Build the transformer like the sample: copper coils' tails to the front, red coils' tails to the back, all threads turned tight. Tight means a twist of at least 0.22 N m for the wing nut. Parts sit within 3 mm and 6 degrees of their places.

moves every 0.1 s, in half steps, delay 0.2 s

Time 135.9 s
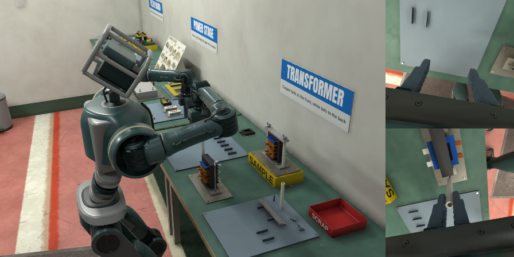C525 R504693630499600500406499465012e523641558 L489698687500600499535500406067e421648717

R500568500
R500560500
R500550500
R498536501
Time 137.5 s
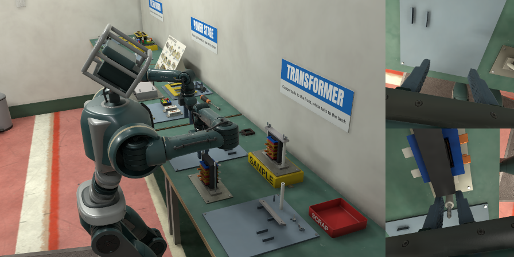C525 R504715631499600500406499465022e525654558 L489698687500600499535500406067e421648717

R513420489
R539442468
R568474447
R582494435
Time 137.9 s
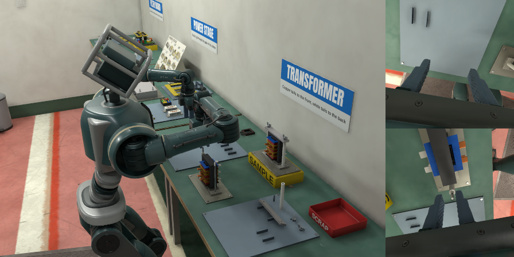C525 R506700629499600501406500465022e525647556 L489698687500600499535499406067e421648717

R584502434500500500503
R584504434
R582504435
R583506432500500500500
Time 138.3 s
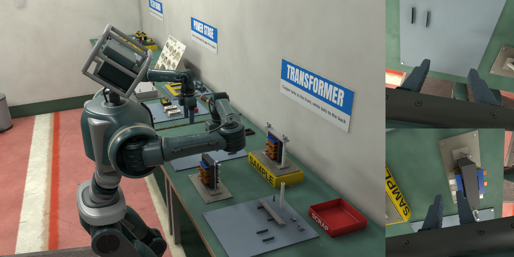C525 R524699614500600501406500465025e528647541 L489698687500600499535499406067e421648717

R583506432
R582504435
R582504435
R582504435
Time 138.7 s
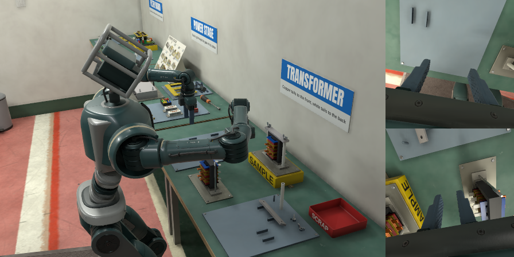C525 R542700599499600501406500465025e528648526 L489698687500600499535500406067e421648717

R582504435e494498468
R582504435
R583504437
R577512439
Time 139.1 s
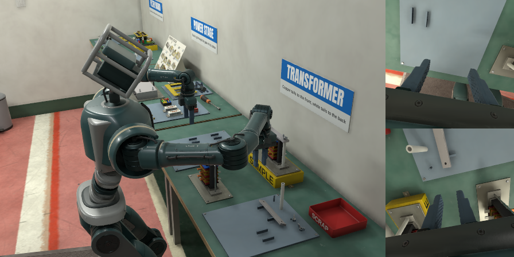C525 R561701584499600501406500465025e527649517 L489698687500600499535500406067e421648717

R569516444500500500503
R546522463
R525526482499500498500
R511520494
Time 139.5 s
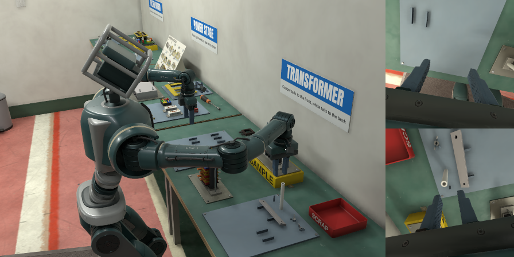C525 R577704571499600501406499466028e527651515 L489698687500600499535500406067e421648717

hold
hold
hold
hold
R498514501
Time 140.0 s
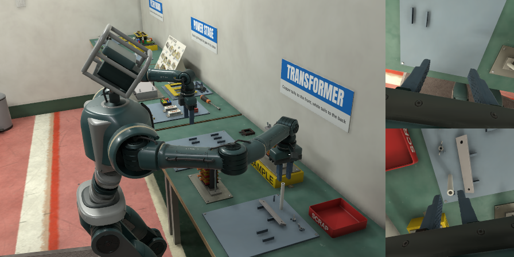C525 R579707570500600501406500465028e527653515 L489698687500600499535500406067e421648717

R497528499
R497536499
R500534500
R500530500
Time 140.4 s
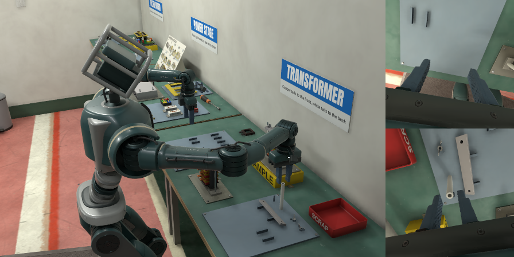C525 R578711570500600501406500465028e527654515 L489698687500600499535500406067e421648717

R500526500
R500516500
hold
hold
